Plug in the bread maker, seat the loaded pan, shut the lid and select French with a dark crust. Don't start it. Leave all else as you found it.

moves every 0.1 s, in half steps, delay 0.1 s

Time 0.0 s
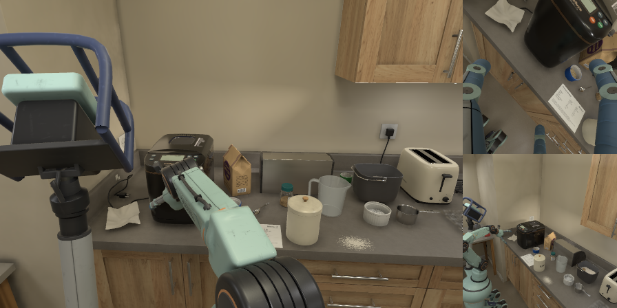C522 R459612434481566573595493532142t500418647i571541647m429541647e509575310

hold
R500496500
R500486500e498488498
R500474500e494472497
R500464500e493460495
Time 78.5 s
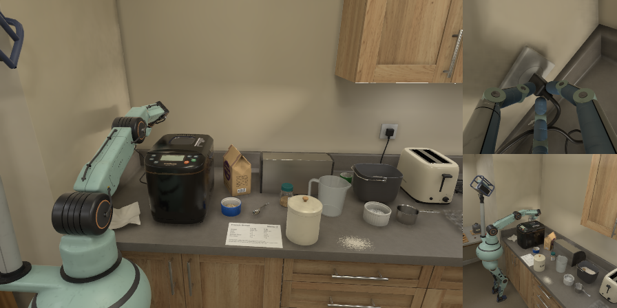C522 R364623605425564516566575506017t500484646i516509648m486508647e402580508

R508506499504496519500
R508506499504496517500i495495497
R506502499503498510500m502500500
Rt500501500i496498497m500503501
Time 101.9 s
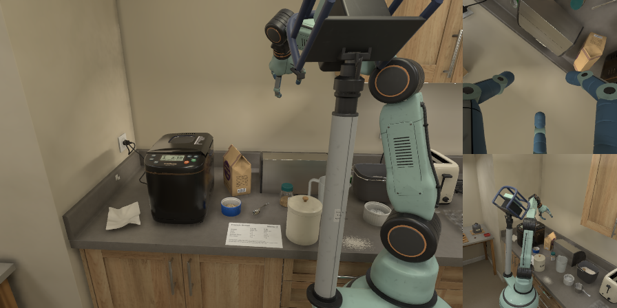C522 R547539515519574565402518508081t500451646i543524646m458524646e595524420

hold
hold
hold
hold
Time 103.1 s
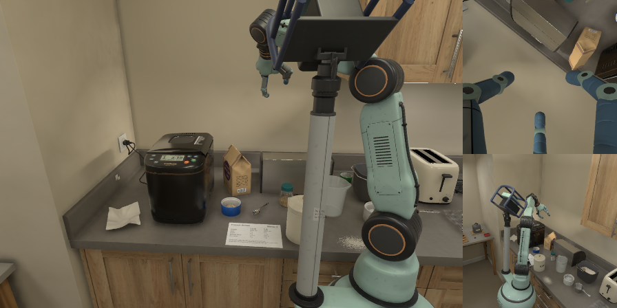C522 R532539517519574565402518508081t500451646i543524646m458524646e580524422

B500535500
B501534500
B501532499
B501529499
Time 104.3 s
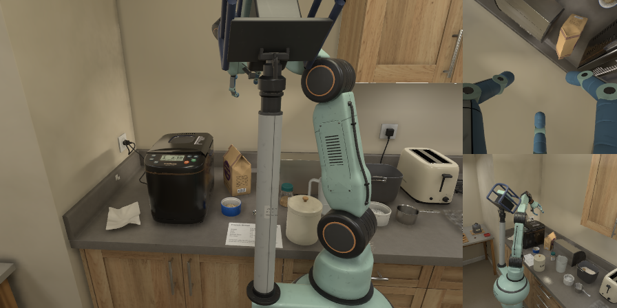C522 R508539519519574565402518508081t500451646i543525646m458524646e556524424

R496504501500500502500
R495520503496498514500
R494538503493494525500
R489548505491494533500
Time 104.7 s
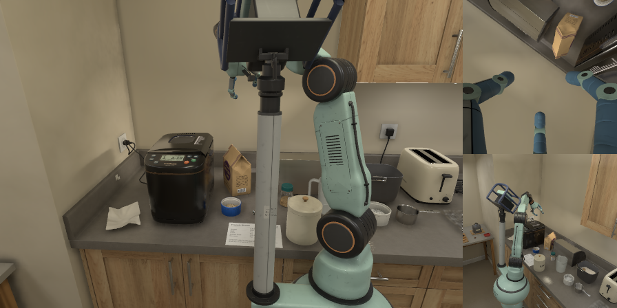C522 R507543520511577563401509506081t500451646i543525646m458524646e559523423

R487550504491494535500
R485552504491494535500
R487552504491492535500
R487552504491492535500
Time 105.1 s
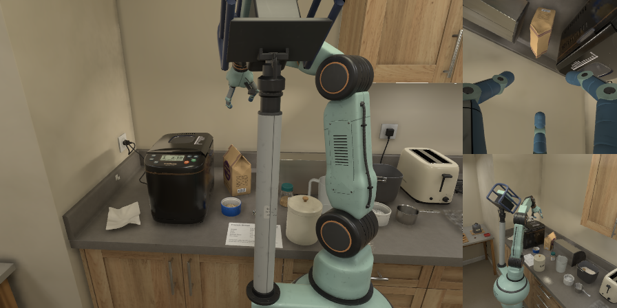C522 R503555521488580559401483502081t500451646i543525646m458524646e566522419

R487552504491494535500
R487552506491494535500
R487552506491492535500
R487554504491492535500
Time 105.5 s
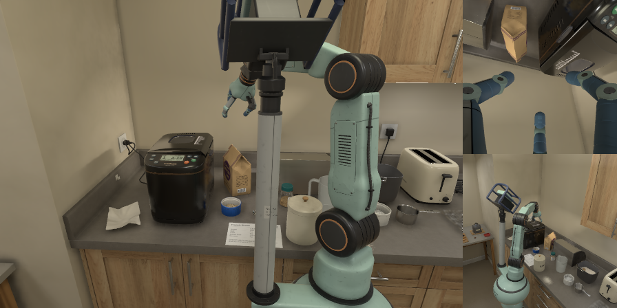C522 R499566522464577552409458500081t500451646i543525646m458524646e569521416

R487554504491494535500
R485554504489494535500
R485554504489492535500
R483556506491492535500
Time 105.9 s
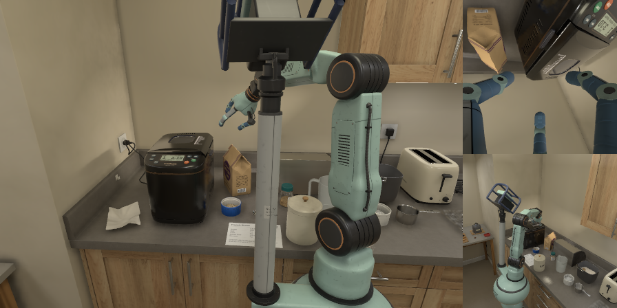C522 R496577523443569545423436499081t500451646i543525646m458524646e570521417

R483558506491494535500
R479562505491494535500
R475564505491494535500
R471568504491494535500
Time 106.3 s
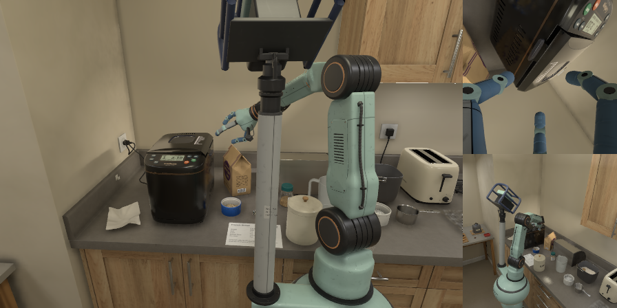C522 R491590524425554539442419501081t500451646i543525646m458524646e567523424

R471568504493494533500
R475558505495496525500
R481540504498498518500
R488520500499498510500
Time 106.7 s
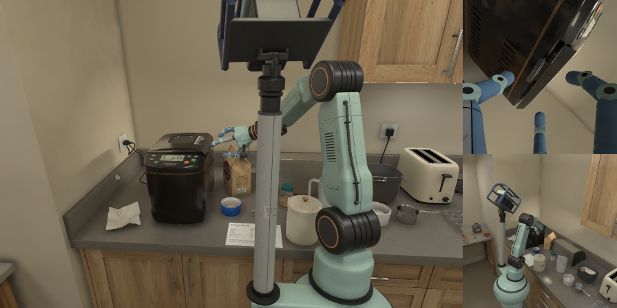C522 R486602525415540535458409503081t500451646i543525646m458524646e564527436

R496506499
hold
hold
R480500499
R462498501
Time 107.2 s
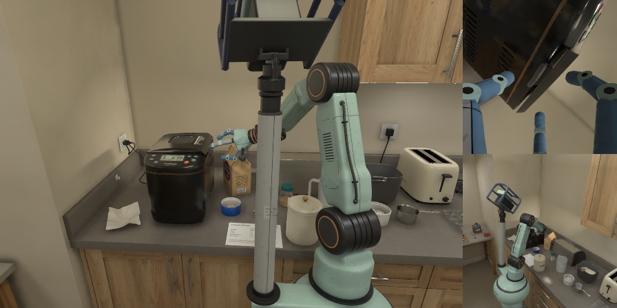C522 R485603524415539534459409504081t500451646i543525646m458524646e563527437

R453498504
R455494504
R466486501
R480474501502500502500
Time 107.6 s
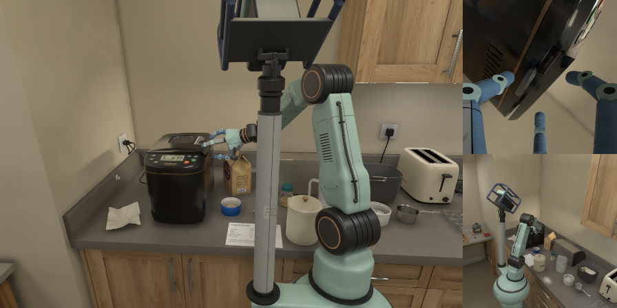C522 R475602525415540534459409504081t500451646i543525646m458524646e560528439

R492460499501502504500
R498448500t500502500
R496428499501502504500t500504500
R490412501501504506500
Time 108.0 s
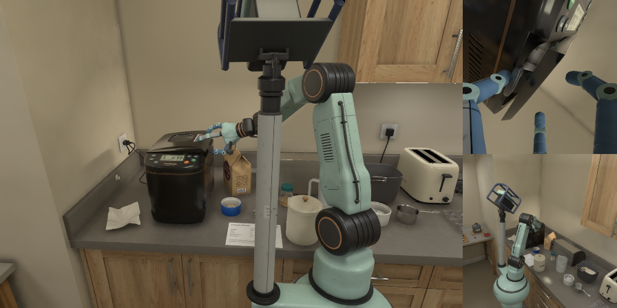C522 R474593525414538535461408503083t500448647i543525646m458524646e561526434

R482400500503504506500t500505500
R472398500503504506500t500506500
R463400503503504506500
R455404502501504506500t500505500
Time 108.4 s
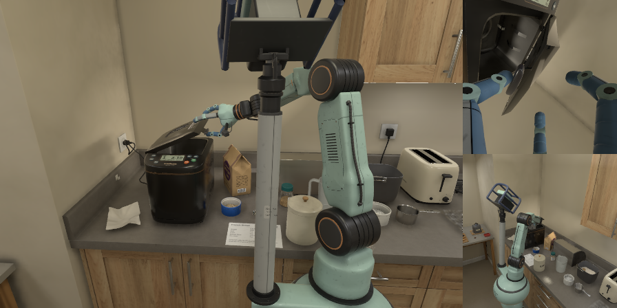C522 R469572526414533538465406503082t500450647i543525646m458524646e563524429

R447406503501504506500
R439412504503504508500
R429418504503504508500t500504499
R423426504503504508500
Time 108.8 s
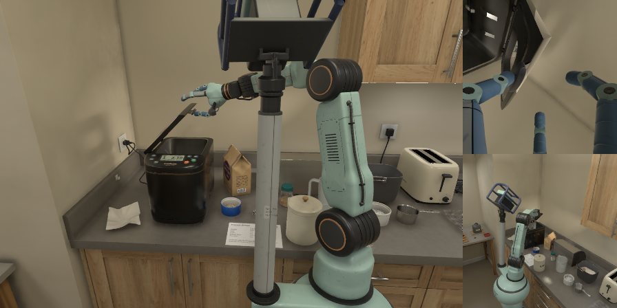C522 R457552527413529541470405503081t500452647i543525646m458524646e559525430

R415434505503506508500
R410442506501506508500t500501500
R406450507501504508500
R410462506501504506500t500499500
